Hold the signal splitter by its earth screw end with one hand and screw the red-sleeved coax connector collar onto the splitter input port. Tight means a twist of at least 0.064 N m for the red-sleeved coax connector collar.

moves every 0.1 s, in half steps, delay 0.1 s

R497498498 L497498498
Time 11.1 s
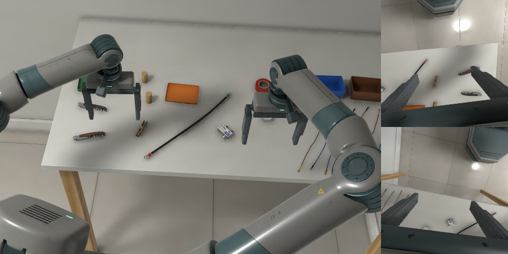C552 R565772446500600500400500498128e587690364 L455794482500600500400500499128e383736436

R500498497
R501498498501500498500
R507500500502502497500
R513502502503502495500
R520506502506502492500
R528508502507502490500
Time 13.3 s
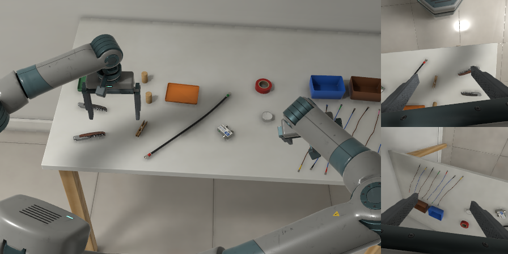C552 R601781457538582541408539508128e595697351 L455794482500600500400500499128e383736436

R519482546541482490500e524538470
R512472553545482495500e526548470
R506464561550480499500e530560468
R500454566554478504500e533572467
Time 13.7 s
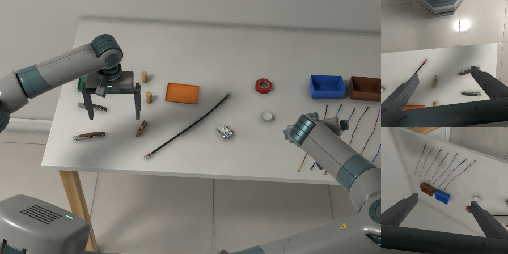C552 R606779465538568562410542509128e599702345 L455794482500600500400500499128e383736436

R497444569556476508500e534582470
R493436569558472512500e534594473
R490430566558470514500e532604479
R483430562556468515500e530616485
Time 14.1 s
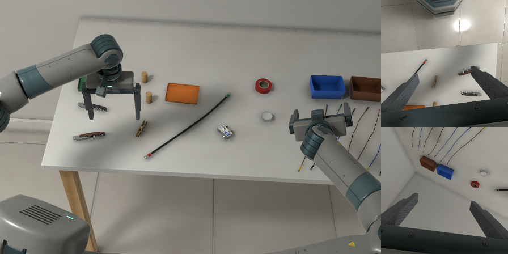C552 R606769478523543587406534508128e606717338 L455794482500600500400500499128e383736436

R477438557552466517500e526626494
R467448550547464516500e521634505
R459464544540460516500e514632518
R445482539532458513500
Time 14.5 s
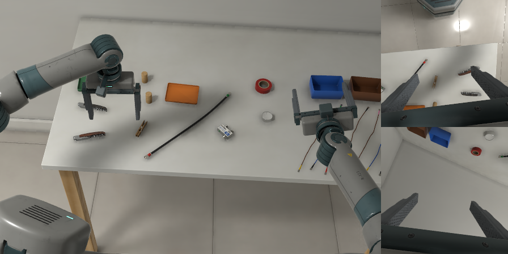C552 R603760487505521598403525500128e609731337 L455794482500600500400500499128e383736436

R435502537525456510500
R422524533515456506500e492624553
R414540535508456503500e485616563
R405558533499456502500e478610573
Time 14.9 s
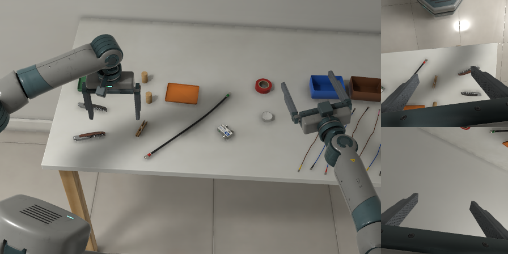C552 R591760495476504597405519476128e609756345 L455794482500600500400500499128e383736436

R400574534491458499500e472600581
R396586536483460496500e465592588
R393596537479462492500e460578594
R394602535471464489500e454568600
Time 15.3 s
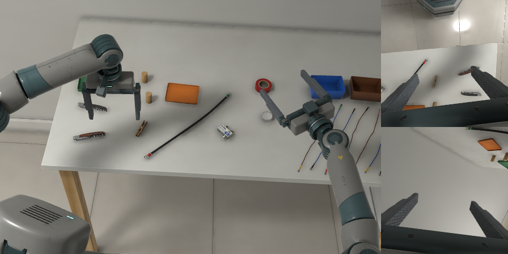C552 R577771500456508590412518455128e605768354 L455794482500600500400500499128e383736436

R397604535468466487500e450556602
R402606534463470483500e446546604
R409604531459476481500e443536604
R416600529459480478500e440528602
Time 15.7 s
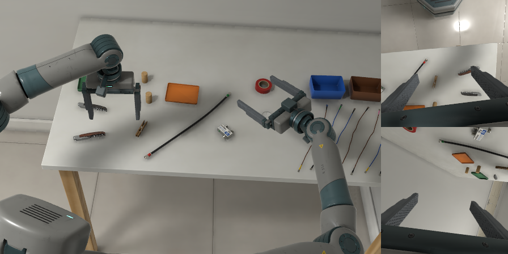C552 R560789506440526576425514436128e598778370 L455794482500600500400500499128e383736436

R424594524457484477500e438518601
R433584521457488474500e437510600
R443576518456492472500e435502599
R454566516458494470500e434494593
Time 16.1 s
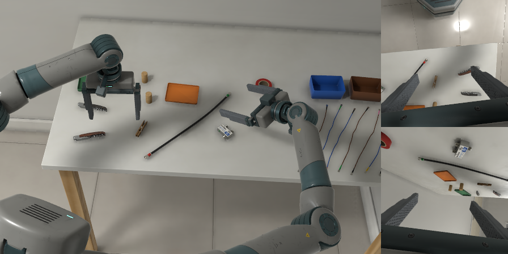C552 R547805511437549560433506426128e588782386 L455794482500600500400500499128e383736436

R461556514460498469500e435488589
R470544511462502471500e435484584
R477534508465504470500e436482577
R484526506468506470500e437480571
